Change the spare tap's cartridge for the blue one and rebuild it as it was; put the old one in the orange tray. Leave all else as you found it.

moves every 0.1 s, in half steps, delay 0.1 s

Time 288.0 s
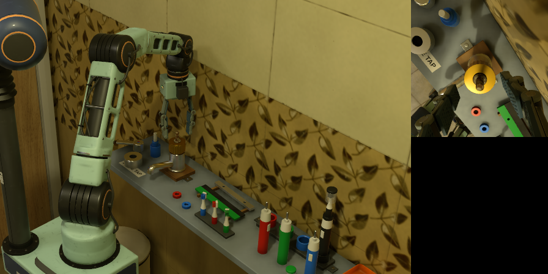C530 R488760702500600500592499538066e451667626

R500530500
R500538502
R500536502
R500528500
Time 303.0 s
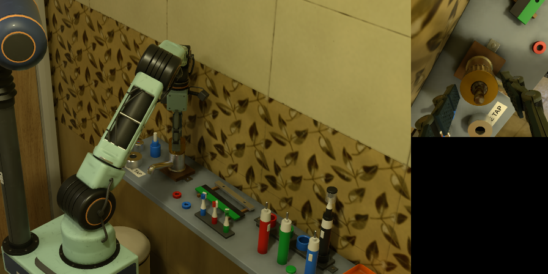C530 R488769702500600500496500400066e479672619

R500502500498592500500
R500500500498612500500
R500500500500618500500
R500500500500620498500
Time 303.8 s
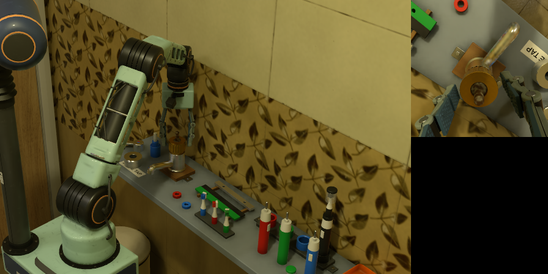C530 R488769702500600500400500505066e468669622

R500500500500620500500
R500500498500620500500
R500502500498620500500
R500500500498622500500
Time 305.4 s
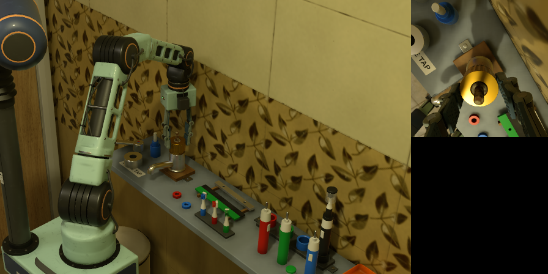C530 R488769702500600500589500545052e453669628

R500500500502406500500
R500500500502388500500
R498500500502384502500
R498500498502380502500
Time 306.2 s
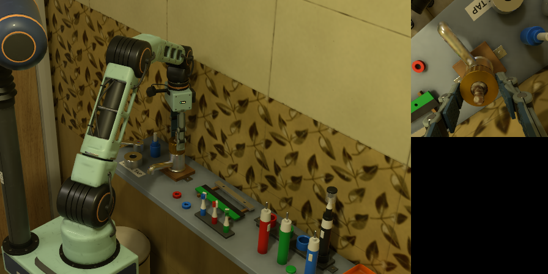C530 R488769703501600500445501584052e462669625

R497500496500382502500
R497500496500380502500
R497500496500378502500
R497500496500380502500
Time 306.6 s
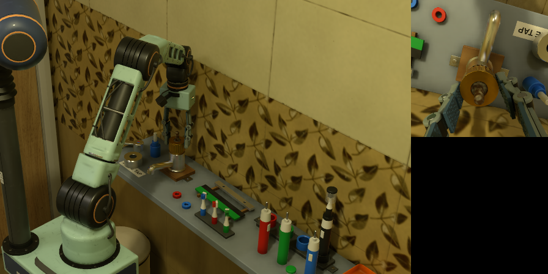C530 R488769703501600500402501521052e466669623

R499500496500382502500
R499500496498380502500
R499500496498380502500
R500500498500378502500e537512491
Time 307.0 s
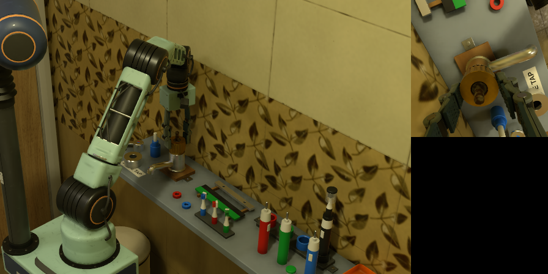C530 R488770703501600500423501437052e471670621

R500500498500384502500
R500500498500402500500
R500500498500426500500
R500500500500458500500
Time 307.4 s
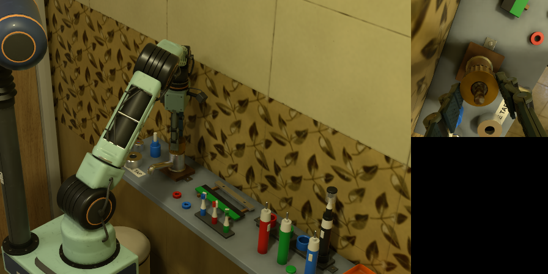C530 R488770702500600500489500401052e477672619

hold
hold
R502498500500502500514
R502496500500504500500
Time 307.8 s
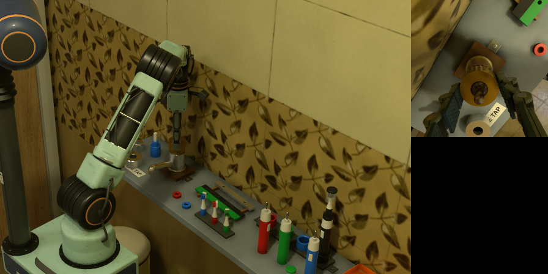C530 R488770702500600500501500400052e479672619

R500496500500510500500
R500498500500522500500
R500500500498556500500
R500500500498592500500
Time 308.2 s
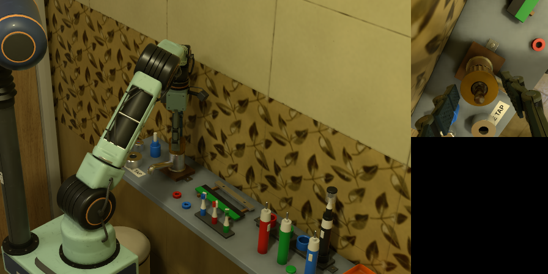C530 R488769702500600500480500402066e477672619

R498500500500612500500
R500500500500618500500
R500500500498620500500
R500500500498618500500
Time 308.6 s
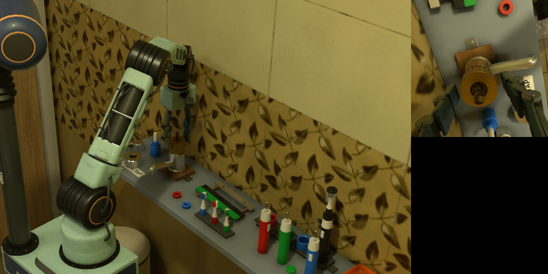C530 R488769702500600500418500442066e473670620

R500502500498620500500
R500502500498618500500
R500500500498618498500
R500500498500618498500
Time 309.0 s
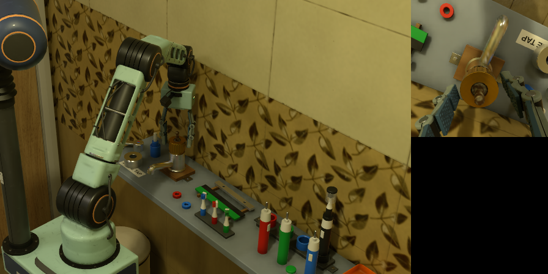C530 R488769702499600500404500528066e467669623

R500500500500618498500
R502500500500622500500e485498506
R500500500498620500500
R502500500498620500500
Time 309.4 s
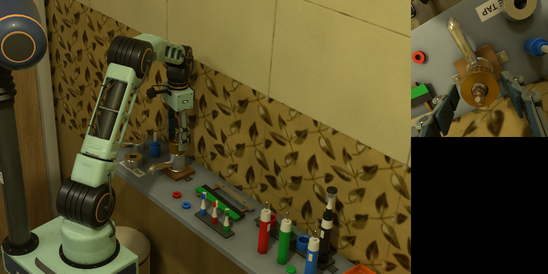C530 R488769702500600500461500592066e462668624

R500502500500620500500
R500502500500620500500
R500500500498620498500
R500500500498614498500
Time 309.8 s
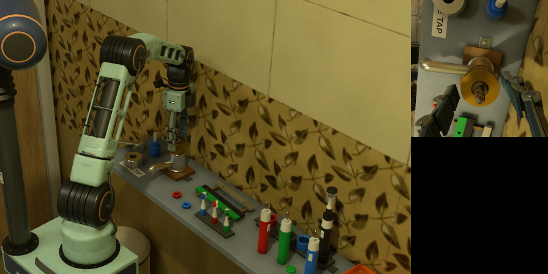C530 R488769702500600500548500587066e457668626

R500502500500596500500
R500500498500570500472
R500500500500540500500
hold
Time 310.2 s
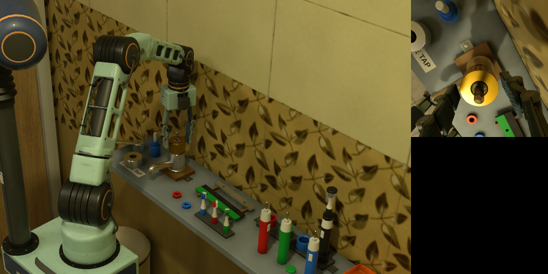C530 R488769702500600500592500540055e453668628

R500500500500496500500
R500500500500478500500
R500500500500442500500
R500500500500406500500
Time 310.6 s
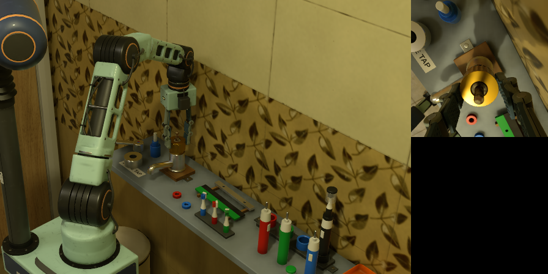C530 R488769702500600500586500550051e453668628

R500500500500388500500
R500500498502382500500
R498500498502380502500
R498500498500380502500
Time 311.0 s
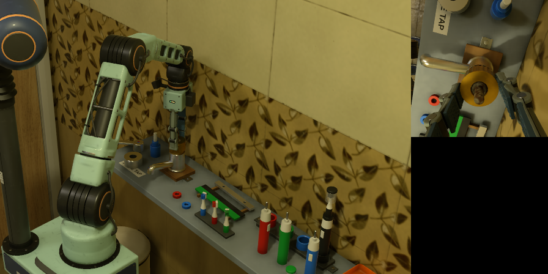C530 R488769702501600500521500598051e457668626

R498500498500382502500
R498500498500382502500
R498500498500380502500
R497500496500380502500
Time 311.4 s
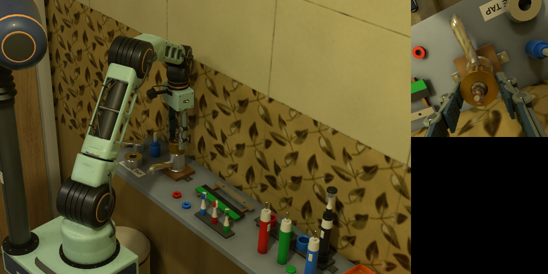C530 R488769703501600500437501577051e462668625

R497500496500382502500
R497500496500382502500
R499500496500382502500
R499500496500380502500
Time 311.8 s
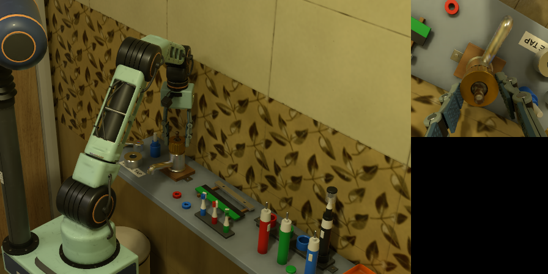C530 R488769703501600500400501499051e467669622

R500500498498380502500
R500500498498378502500
R500500498500380502500e537512491
R500500498500384502500
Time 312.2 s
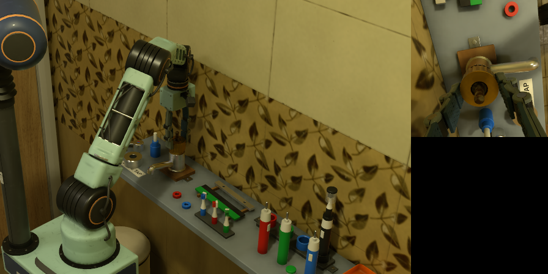C530 R488769702500600500439500421051e473670621

R500500498500404500500
R500500500500426500500
R500502500500458500500
hold
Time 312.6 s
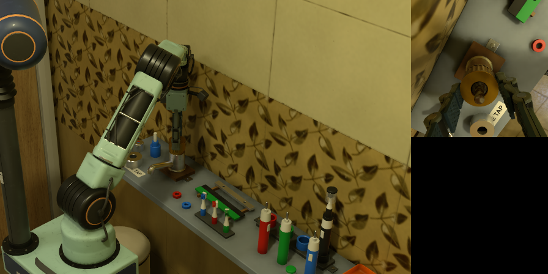C530 R488769702500600500499500400051e478672619

hold
hold
R500498500500502500515
R500496500500504500500
R500496500500510500500
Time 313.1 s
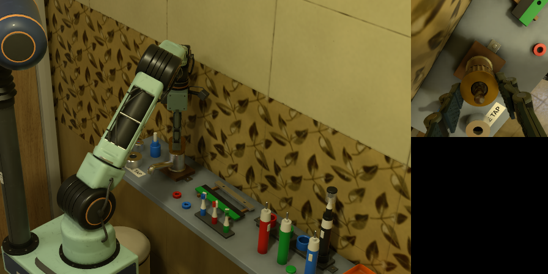C530 R488769702500600500501500400055e479672619

R500498500500522500500
R500500500500556500500
R500500500500592500500
R500500500498610500500
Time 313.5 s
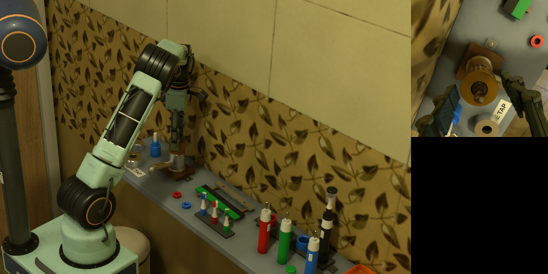C530 R488769702500600500479500402066e477672619

R500502500498620500500
R500502500500618500500
R500500500500618498500
R502500500498618500500
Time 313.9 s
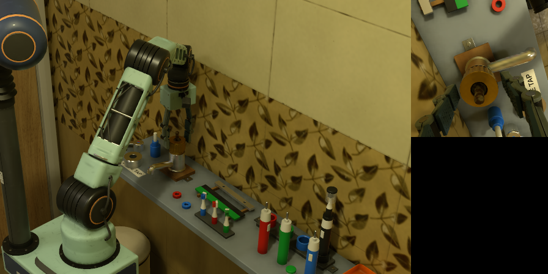C530 R488769702500600500412500452066e471670621

R500500500498620500500
R500500500498620500500
R500500500498618500500
R502500500500622498500
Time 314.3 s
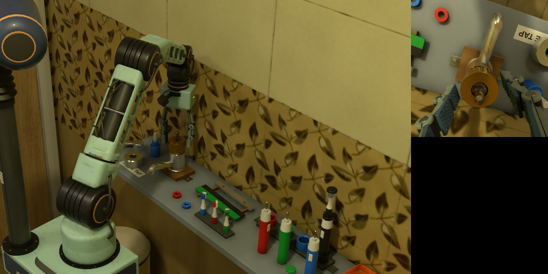C530 R488769702500600500407500538066e465669623

R500500498500622498500
R498500498500620500500
R500502500498620500500e485502508
R502502500498618500500
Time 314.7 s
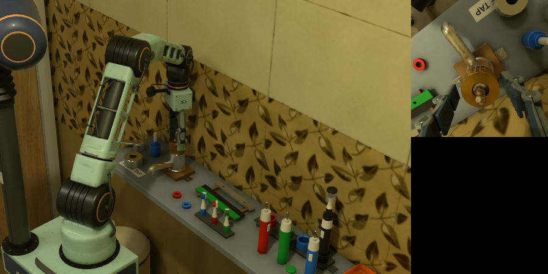C530 R488769702500600500473500596066e460668625

R502500500498618500500
R500500500500620500500
R500500500500616498500
R500500500498598498500
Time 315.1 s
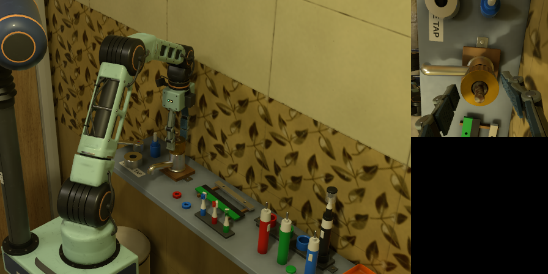C530 R488769702499600500557500582066e456668627

R500500500498572500472
R500502500500540500500
hold
R500500500500494500500
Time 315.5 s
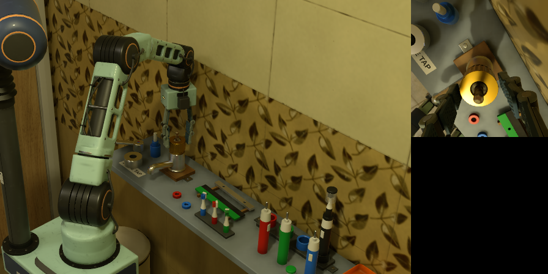C530 R488769702500600500592500540054e453669628

R500500500500478500500
R500500500500442500500
R500498500502406500500
R498498500502388500500
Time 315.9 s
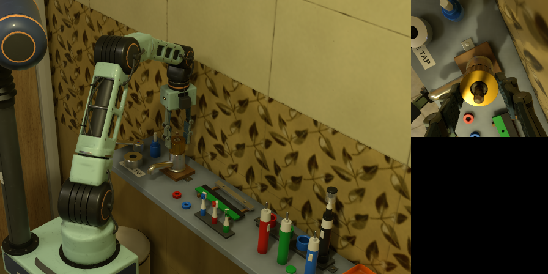C530 R488769702500600500582500557051e454668628

R498498500502380500500
R498498500500380500500
R498498498502380502500
R498496498502380502500
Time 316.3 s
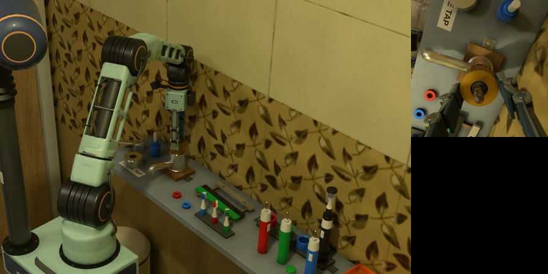C530 R488769702501600499510500600051e458668626

R496496499500378502500
R498496498500382500500
R500496498500380500500
R500496498500382500500
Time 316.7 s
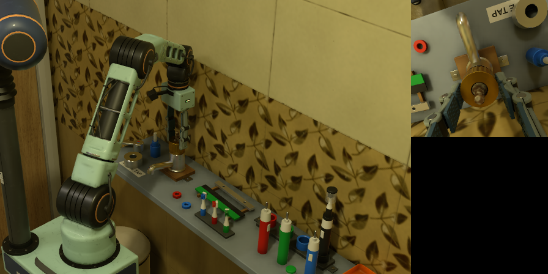C530 R488769702500600500428500570051e463668624

R500496498500382502500
R500494498500380502500
R500494498502378502500
R498494500502378502500
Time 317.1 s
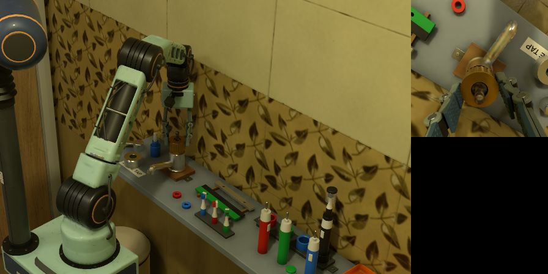C530 R488769702500600500403500476050e470669621

R498494500500382502500
R498492500500380502500
R498492500500382502500e535510489
R498492500502400502500
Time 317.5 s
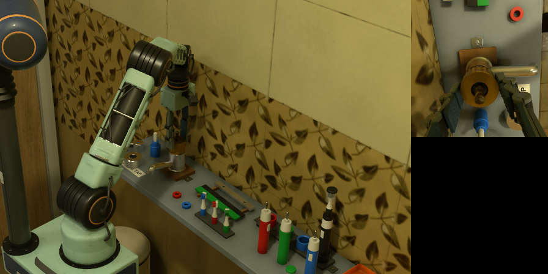C530 R488769702500600500447500415050e474670620

R502500498500426500500
R500502500500460500500
R500500500500486500500
hold
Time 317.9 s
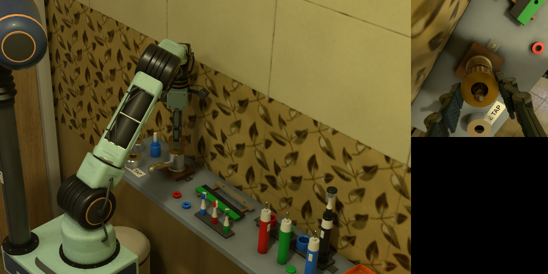C530 R488768702500600500501500400050e479672619

hold
R500488500
R500476500
R500460500
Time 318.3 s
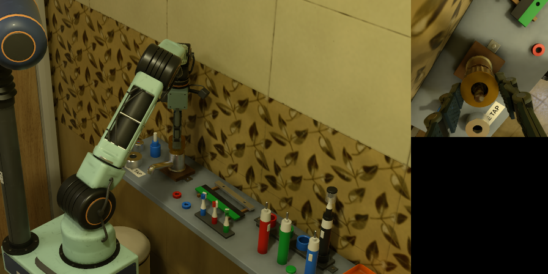C530 R488767702500600500502500400050e479672618

R500448500
R500436500
R496432499500502500500
R477444495500512500500
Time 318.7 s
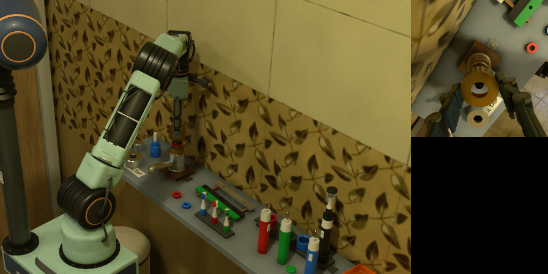C530 R488757702500600500502500400050e477670617

R452464491500526500500
R427492484498540500500
R414516480498554500500
R418544480498562500500
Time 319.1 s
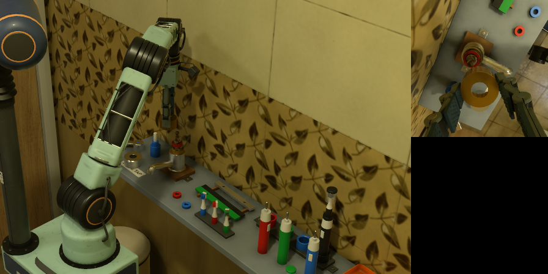C530 R479749700500600500484500401050e470665614

R431564484500566500500
R450580487500568500500
R464588491498568500500
R477596493498564502500
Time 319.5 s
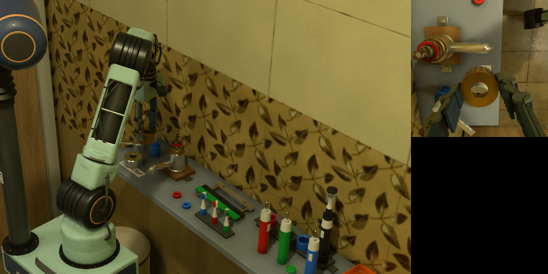C530 R464762697500600500440500420050e463662614

R485596496500554502500
R492588497502540500500
R496576499500526500500
R498552498500512500500
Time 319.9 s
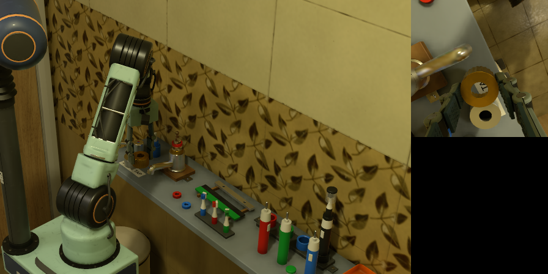C530 R460783696500600500413500451050e462666621

R500530500
R500512500
hold
hold
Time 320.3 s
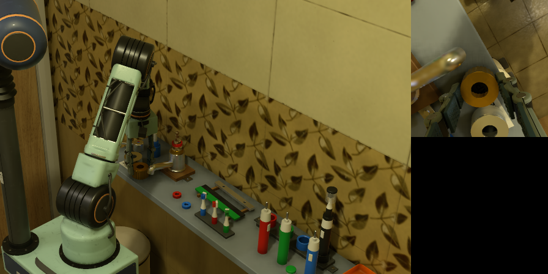C530 R460791696500600500410500455050e463669625

hold
hold
R500500500500500500515
hold
hold
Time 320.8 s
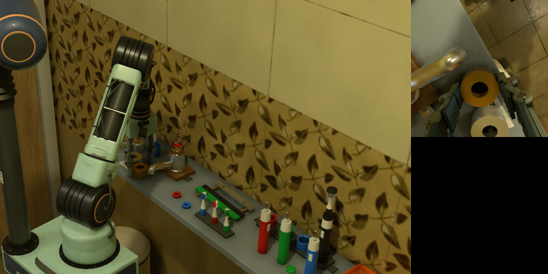C530 R460791696500600500410500455056e463669625

hold
R500496500
R500478500
R502454500500504500500
